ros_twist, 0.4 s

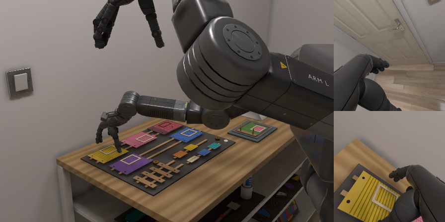R 663 -410 48, 3 -2 -100, 82 -58 3, 96, tips 15 -12 123, 23 106 124, 6 106 126, -10 40 66, -21 39 60. L 468 82 530, 0 0 -100, -100 0 0, 96, tips 15 12 123, 21 -106 124, 4 -106 125, -13 -107 122, -28 -104 102. Base. Camera 331 787 646, 8 -93 -35, -100 -9 0

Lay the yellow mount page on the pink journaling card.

right_twist: {linear: {x: -0.001, y: 0.001, z: -0.011}, angular: {x: 0.00, y: 0.00, z: 0.00}}
right_gripper: {position: 0.096}
right_thumb: {thumb_x: 0.000, thumb_y: 0.000, thumb_z: 0.000}
right_index: {index_x: 0.000, index_y: 0.000, index_z: 0.000}
right_middle: {middle_x: 0.000, middle_y: 0.000, middle_z: 0.000}
right_ring: {ring_x: 0.000, ring_y: 0.000, ring_z: 0.000}
right_little: {little_x: 0.000, little_y: 0.000, little_z: 0.000}
left_twist: {linear: {x: 0.000, y: 0.000, z: 0.000}, angular: {x: 0.00, y: 0.00, z: 0.00}}
left_gripper: {position: 0.096}
left_thumb: {thumb_x: 0.000, thumb_y: 0.000, thumb_z: 0.000}
left_index: {index_x: 0.000, index_y: 0.000, index_z: 0.000}
left_middle: {middle_x: 0.000, middle_y: 0.000, middle_z: 0.000}
left_ring: {ring_x: 0.000, ring_y: 0.000, ring_z: 0.000}
left_little: {little_x: 0.000, little_y: 0.000, little_z: 0.000}
cmd_vel: {linear: {x: 0.000, y: 0.000}, angular: {z: 0.000}}
